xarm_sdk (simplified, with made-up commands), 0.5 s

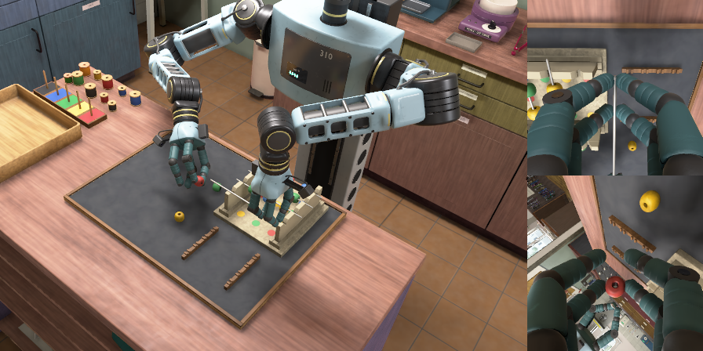R 528 -44 118, 56 63 -54, -71 2 -71, 16, tips 19 -16 131, 19 16 131, -19 17 131, -19 -17 131. L 515 173 143, 0 5 -100, 100 0 0, 0, tips 19 8 131, 19 -8 131, -19 -8 131, -19 7 131. Base. Camera 1174 576 949, -62 -41 -67, -61 79 8
right.set_servo_cartesian([527.7, -43.7, 118.3, -127.6, 26.8, -60.9])
right.set_gripper_position(125)
right.move_thumb(18.6, -16.2, 130.8)
right.move_index(18.6, 16.4, 130.7)
right.move_middle(-18.6, 17.1, 131.4)
right.move_ring(-18.6, -16.9, 131.3)
left.set_servo_cartesian([515.4, 172.7, 143.3, -179.9, -2.8, 89.9])
left.set_gripper_position(0)
left.move_thumb(18.5, 7.6, 131.0)
left.move_index(18.6, -8.0, 131.0)
left.move_middle(-18.6, -8.2, 130.8)
left.move_ring(-18.6, 7.4, 130.9)
base.move(0.0, 0.0, 0.0)

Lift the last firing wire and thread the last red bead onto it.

right.set_servo_cartesian([518.4, -27.2, 135.6, -128.4, 25.5, -61.4])
right.set_gripper_position(127)
right.move_index(18.6, 16.3, 130.7)
right.move_middle(-18.6, 7.1, 127.4)
right.move_ring(-18.6, -7.9, 128.3)
left.set_servo_cartesian([515.3, 172.7, 143.4, -179.9, -2.8, 89.9])
left.move_thumb(18.5, 4.4, 129.5)
left.move_index(18.6, -1.0, 128.3)
left.move_middle(-18.6, -2.8, 128.6)
left.move_ring(-18.6, 1.9, 128.5)
